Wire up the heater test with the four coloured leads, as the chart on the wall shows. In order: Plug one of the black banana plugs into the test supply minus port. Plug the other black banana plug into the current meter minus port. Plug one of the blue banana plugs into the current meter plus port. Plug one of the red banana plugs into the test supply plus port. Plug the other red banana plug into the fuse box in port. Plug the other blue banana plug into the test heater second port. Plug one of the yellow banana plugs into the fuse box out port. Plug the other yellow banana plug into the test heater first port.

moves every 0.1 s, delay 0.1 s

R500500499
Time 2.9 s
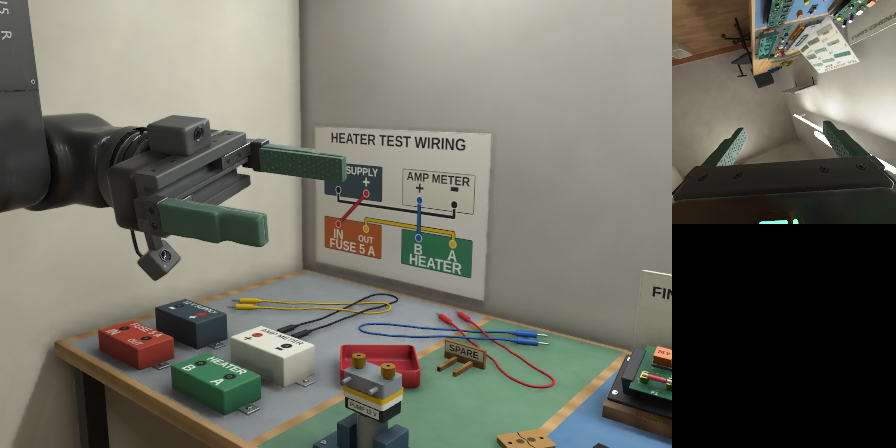C511 R500518361591507458542478588110e444424379

B505498500
B516493500
B530486500
B542481500
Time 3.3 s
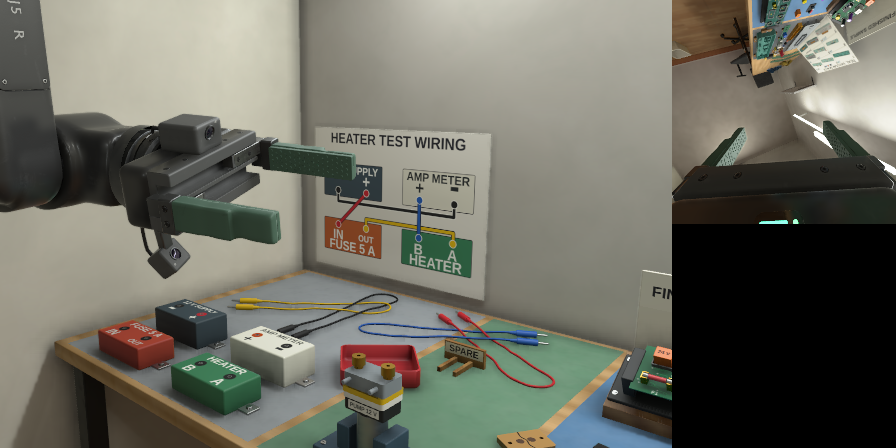C511 R503518362591507458542478588110e446424380

B548478500
B545479501
B536483501
B523490500
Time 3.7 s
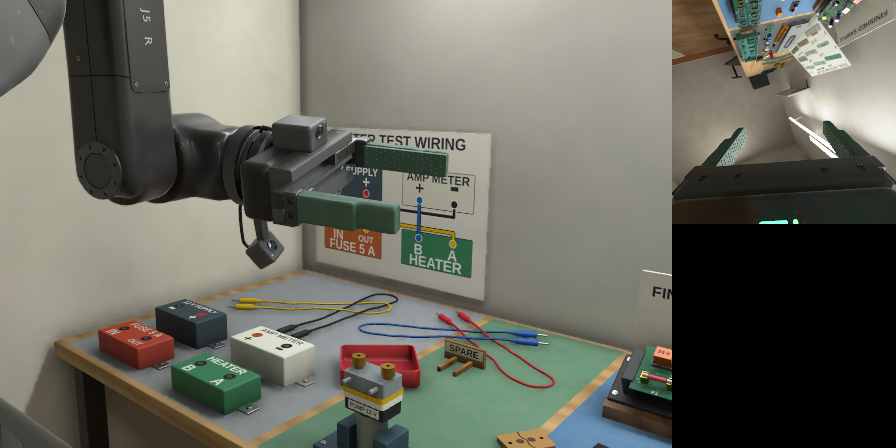C511 R524518372591507458542478588110e465424389

hold
R497498499
hold
hold
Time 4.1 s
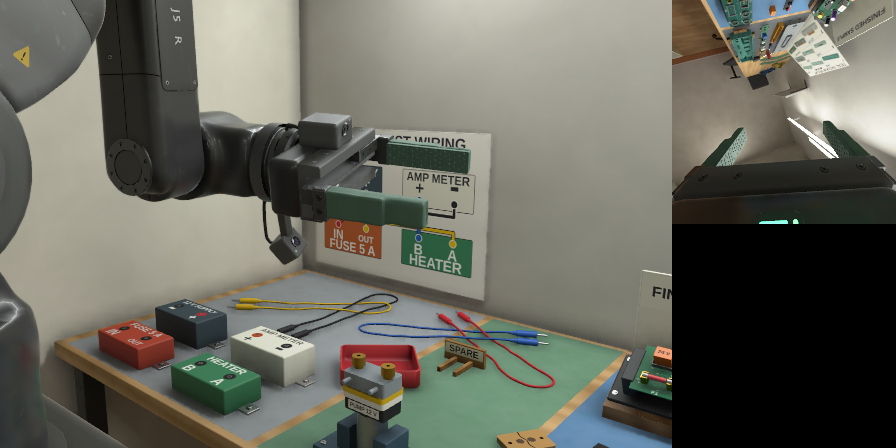C511 R527518373591507458542478588110e471424392

hold
hold
hold
R495498513504499498487
R491496527508499496474
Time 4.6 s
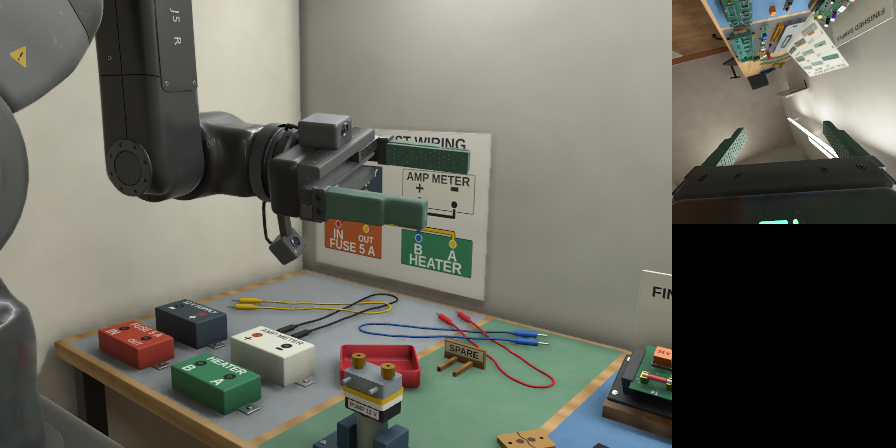C511 R527518374591507458542478588110e471424392

R488495535511502495500
R487496536515506495465
R486498536517508496500
R487500534517509497486
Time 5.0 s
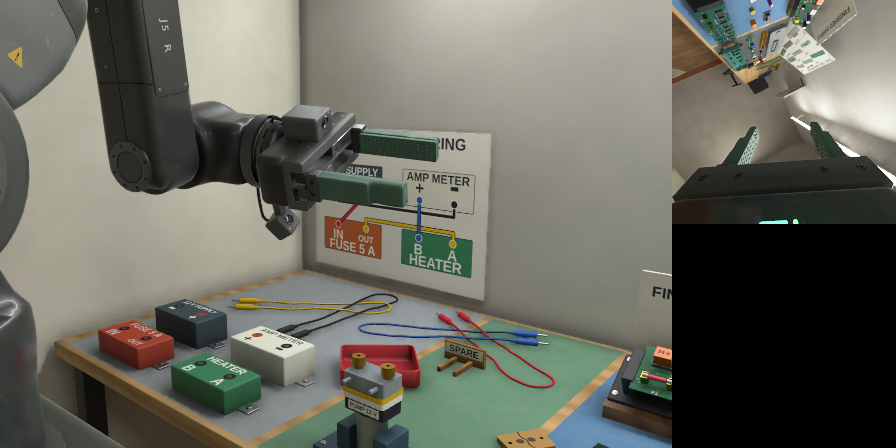C511 R522516387590508456543462582071e461424395

R488501531516509498500
R489501530516510499487
R489502529516510500500
R489502528516510501500
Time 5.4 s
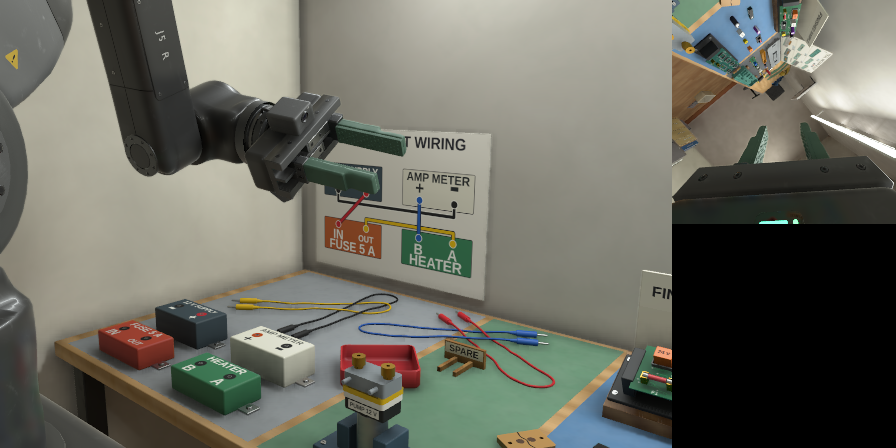C511 R517517402583517447552442563044e455425397

R489502527516510502500
R489502527516511503500
R489502527515511503500
R489503527515511504500
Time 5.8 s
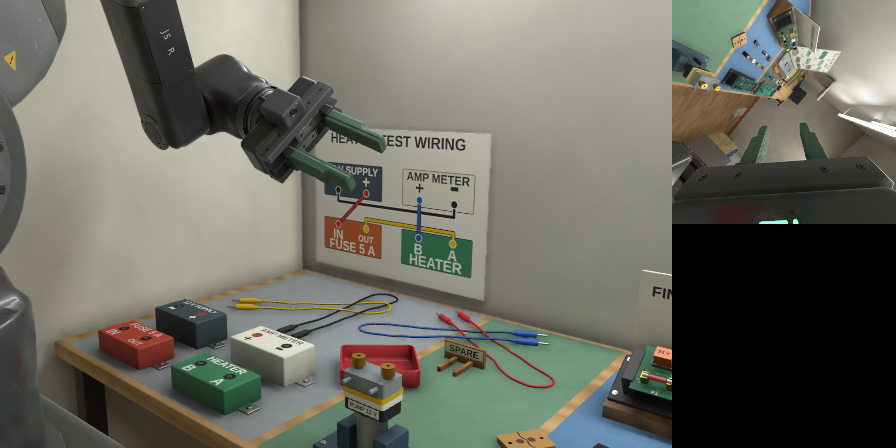C511 R512518414573533441562432539044e452425398

R488503527515511505500
R488502527515511505500
R488502528514511505500
R488503529514511506500
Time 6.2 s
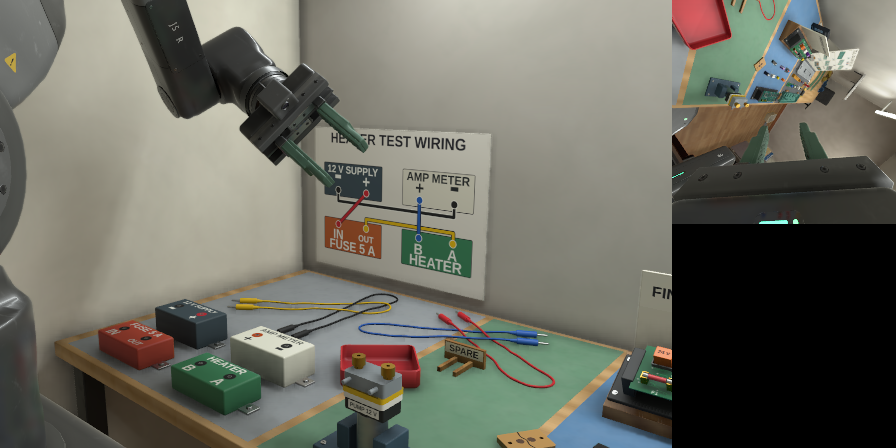C511 R506519427560551439571430512044e452426400

R488503529514511507500
R488503529514511508500
R488504530513511509500
R487507531512511510500
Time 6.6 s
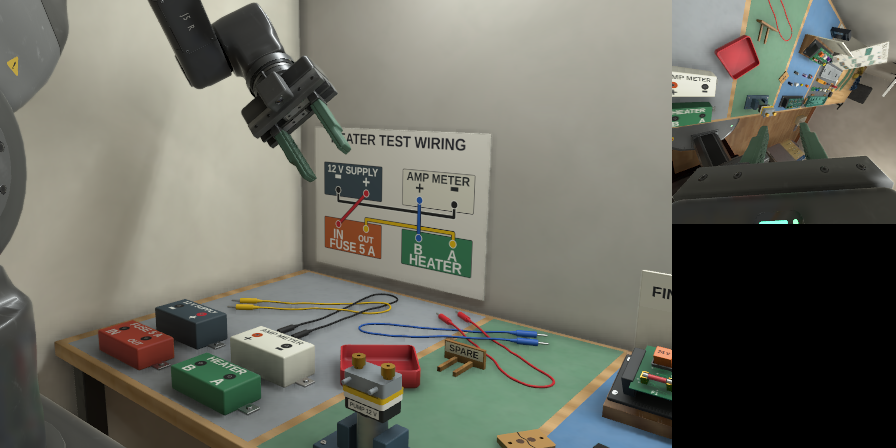C511 R501521440544569442577438486044e452428402

R486512531511511510500
R486518530509512511500
R487524526507513512500
R489529521505513513500
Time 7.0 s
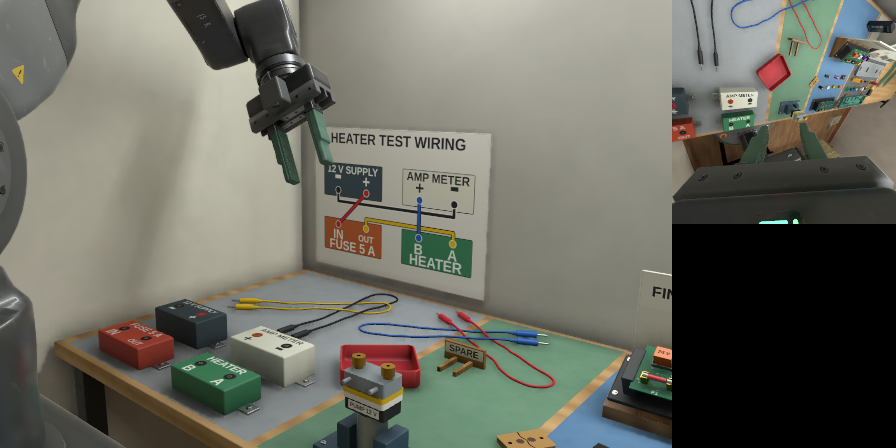C511 R495526454523582448581454464044e455434408

R490532516504513513500
R491534512502513514500
R493535509501514514500
R493535508501514514500
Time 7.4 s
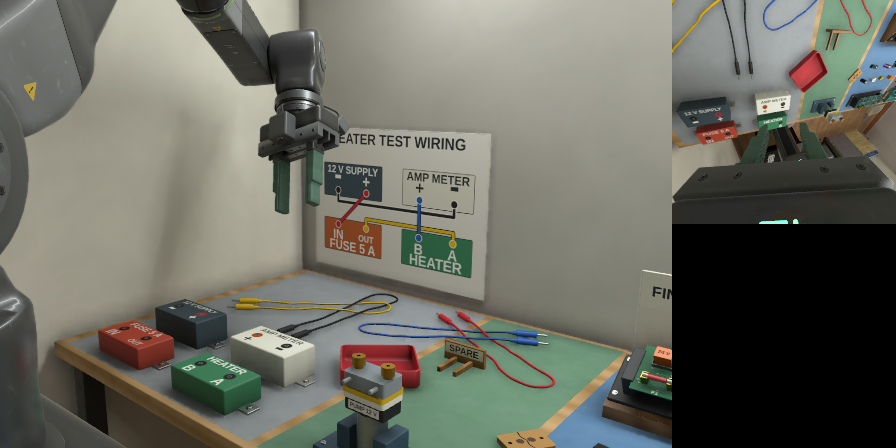C511 R490540462496587450580472446044e461444416

R493534507501513514500
R492533508501513514500
R493533508500513514500
R493533509500513513500
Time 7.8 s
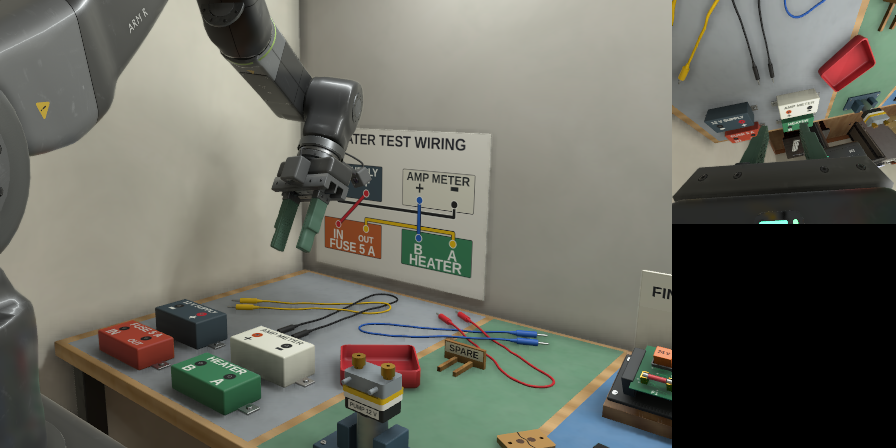C511 R487555466469583454571489431044e469457422

R494530508500511511500
R495525506500508509500
R498514503
hold
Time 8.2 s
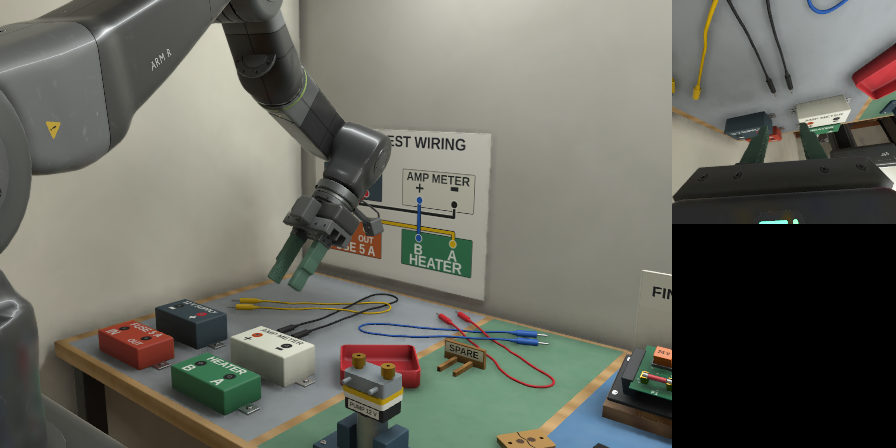C511 R484568470449576460560499420044e476470427

R500499499
hold
hold
hold
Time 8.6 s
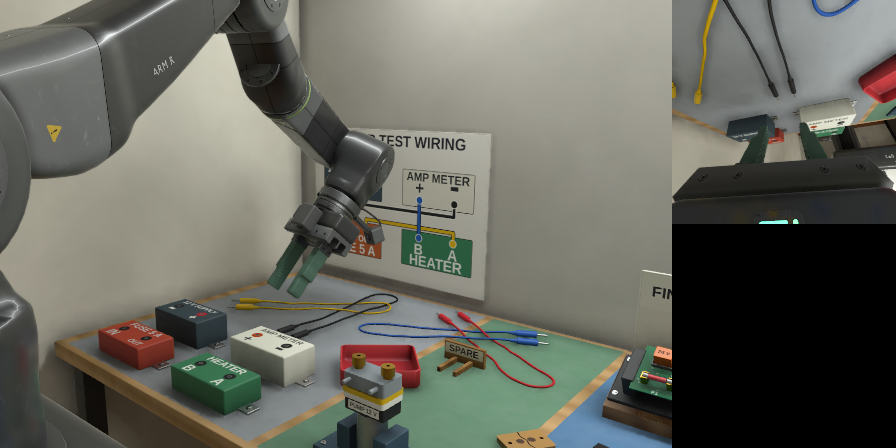C511 R484570470448575461560500420044e477471427

R500498498
hold
R500498498
hold
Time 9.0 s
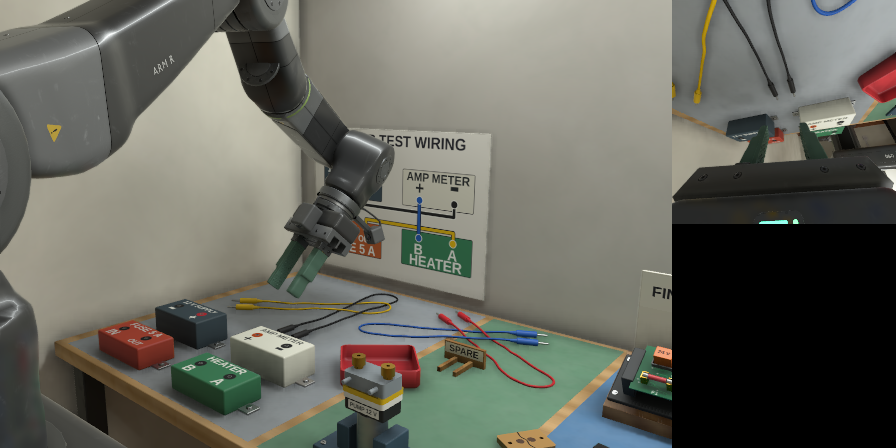C511 R484569470448575460560500420044e477471427

hold
hold
R500508502502498499481
R500517505503496498500
R500524507503494497500
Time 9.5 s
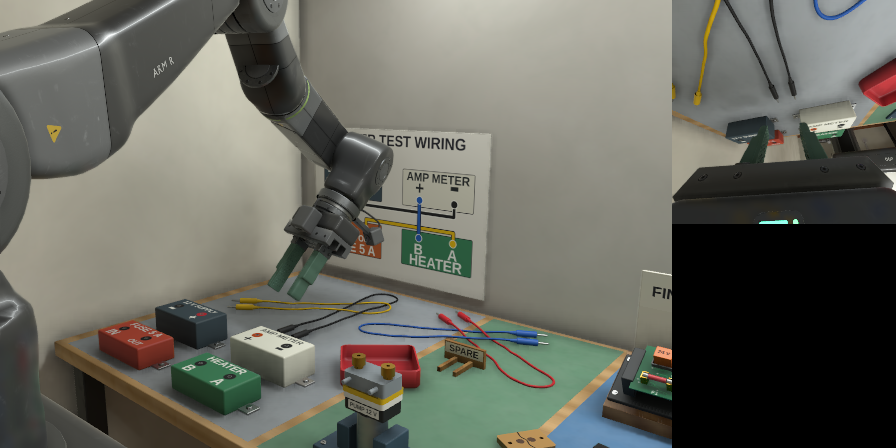C511 R484572470449577461561500421044e476471427

R500527508503493496500
R500525506503493497500
R501521503503494497500
R501515501502495498500
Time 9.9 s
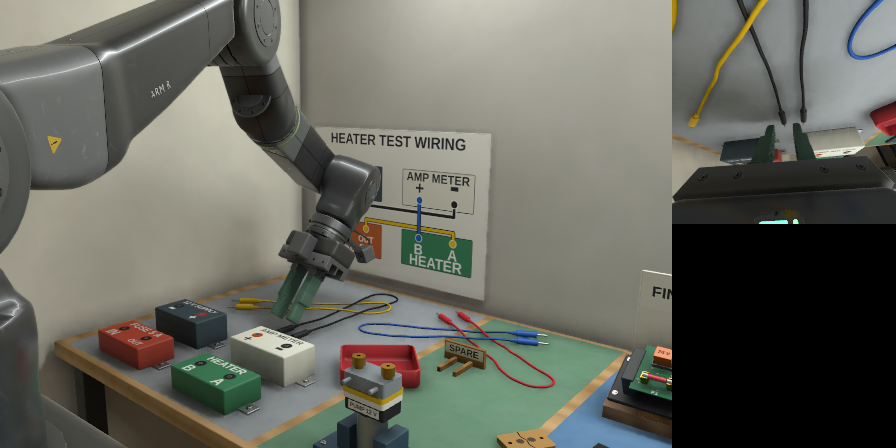C511 R485583474456580459569500427025e474480431

R500510500502497498500
R500505499
hold
hold
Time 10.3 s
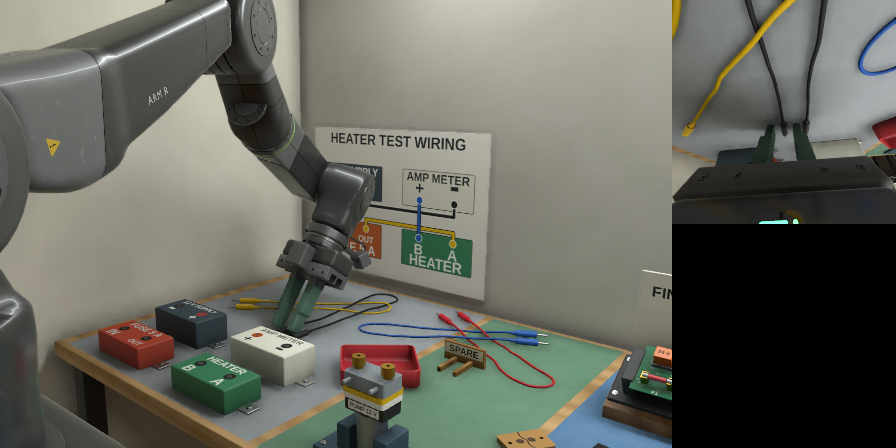C511 R485586474460582459571500430025e473482432

R500502498500500500475
R500501498
hold
hold
hold
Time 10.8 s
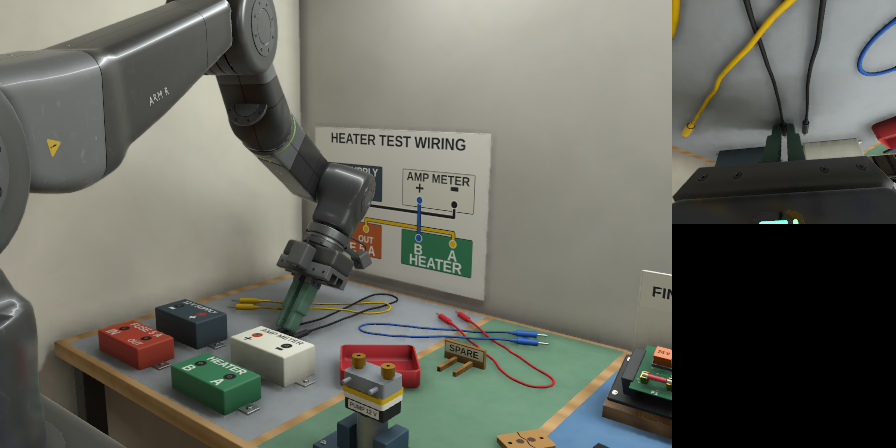C511 R485586474460582459571500430008e473482432

hold
hold
R495492498504498504500
R491484498508496508500
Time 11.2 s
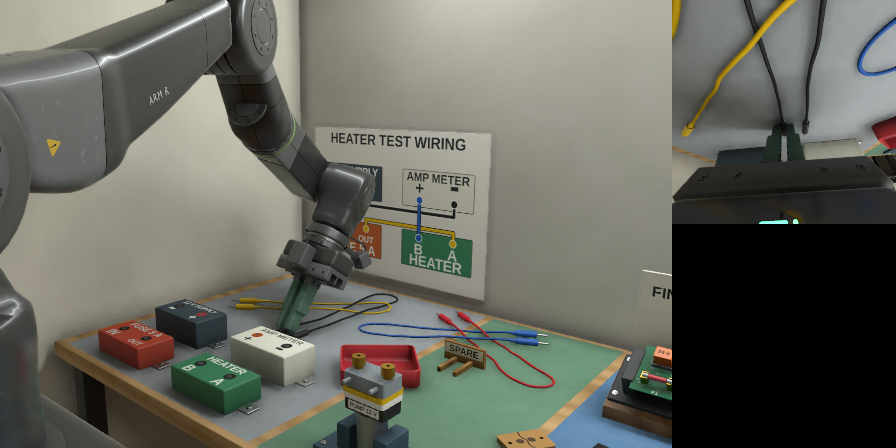C511 R485586474459582459572501430007e473482432

R491482500511495510500
R492486500513495511500
R493488501515495512500
R494488500515495511500
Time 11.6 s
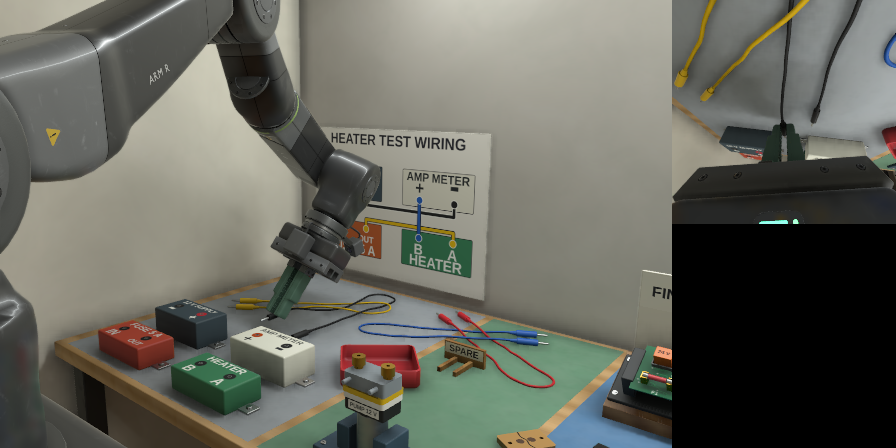C511 R481580474450581470575524438007e474474429

R494488500516495510500
R493488501516495510500
R494488501517496509500
R494488501517496508500
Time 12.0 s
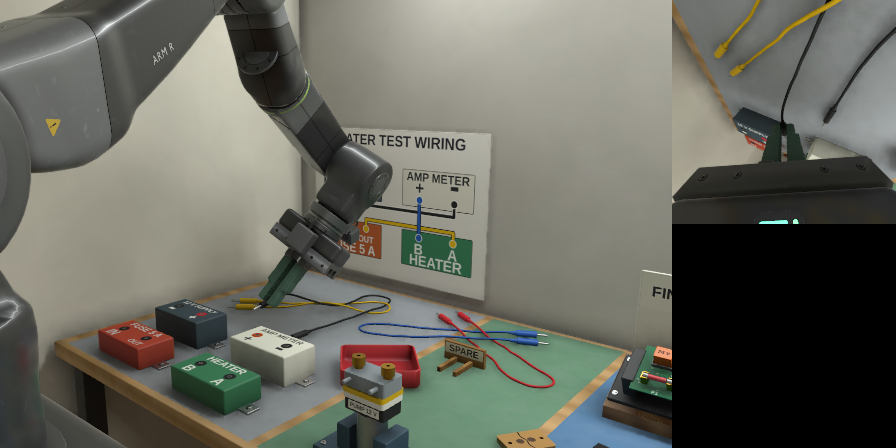C511 R478575475439578485574548453007e477467425

R493488501517496508500
R493488501518497507500
R493488501518498506500
R492487501518498505500
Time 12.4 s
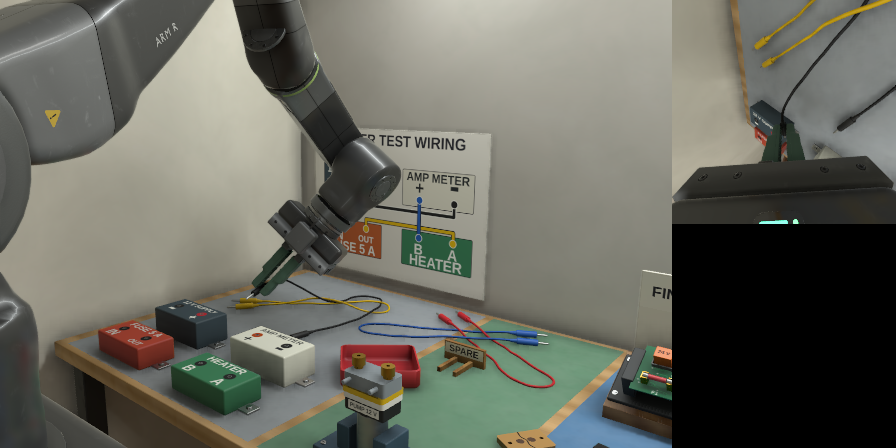C511 R475570476431572502569566471007e480460421

R492487501519498504500
R493487500519498503500
R492487500519498502500
R490488501519499501500
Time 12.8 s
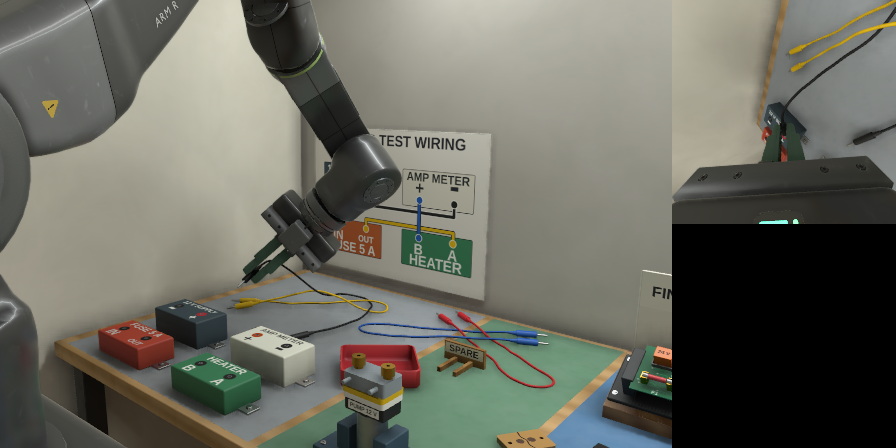C511 R472565476427566519566575493007e481454416

R490488500520499500500
R489489499520499499500
R488490499519500497500
R487492500518500496500
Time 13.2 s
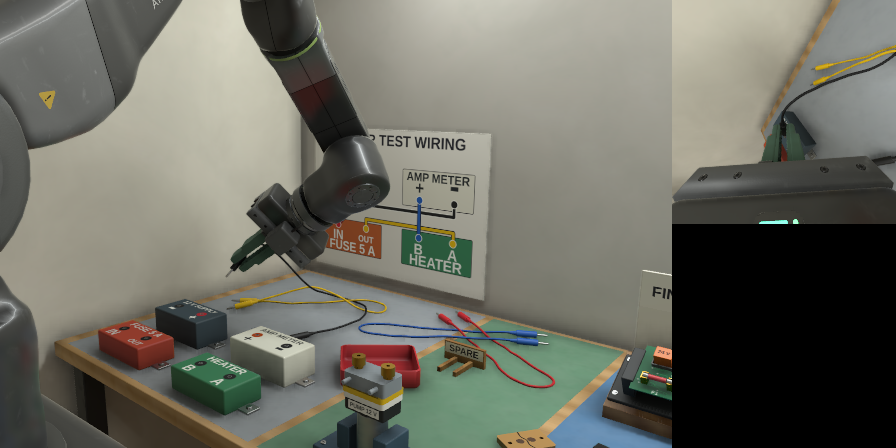C511 R467560477427558536566573516007e481448412

R486494499518500494500
R485497499518500493500
R484499498518501492500
R484501498517501490500
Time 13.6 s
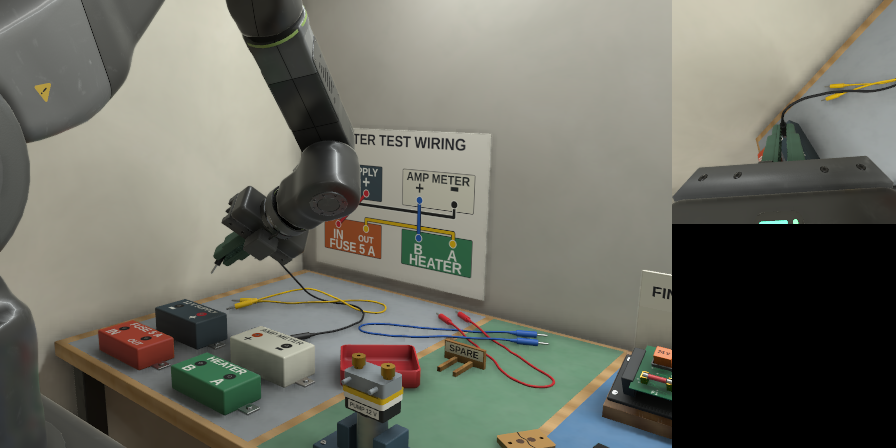C511 R461559477432553551573560534007e479444410

R484503498515501488500
R484505498514500486500
R485506498512500485500
R486507497511499484500
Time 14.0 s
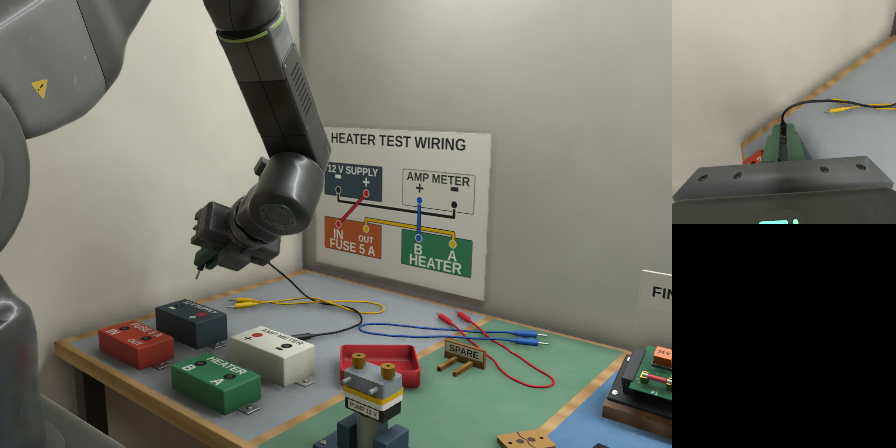C511 R454561476443552564582537544007e476442409

R486508497510499483500
R487509497508499483500
R486510497506498485500
R487510496504497487500
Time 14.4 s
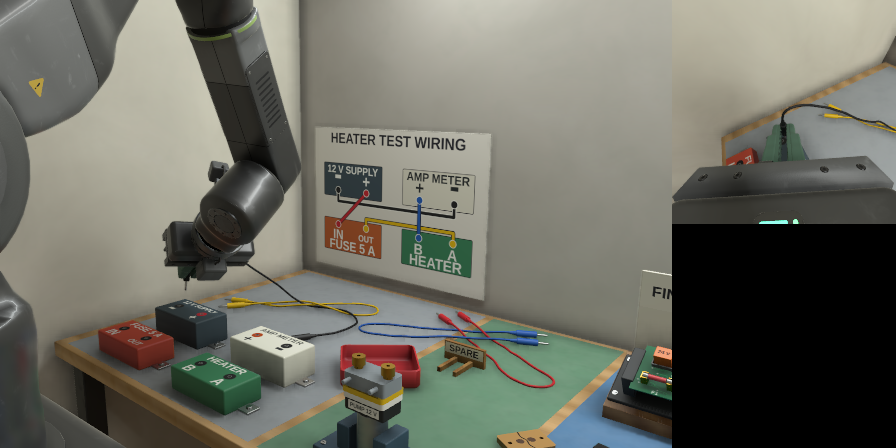C511 R448565475455555570587510548007e471441410

R492506497502497492500
R497501498
hold
hold
